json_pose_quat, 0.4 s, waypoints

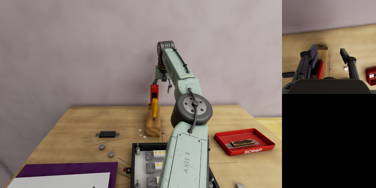R 925 -134 168, 19 -4 -98, -11 -99 2, 68. Base. Camera 247 -1 513, 88 -1 -48, -1 -100 0
{"arm": {"position": [0.925, -0.134, 0.168], "rotation": [0.014, 0.994, -0.055, 0.095], "gripper": 0.068}, "base": [0.000, 0.000, 0.000]}

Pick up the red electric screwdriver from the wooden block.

{"arm": {"position": [0.898, -0.087, 0.161], "rotation": [0.015, 0.994, -0.056, 0.097], "gripper": 0.058}}
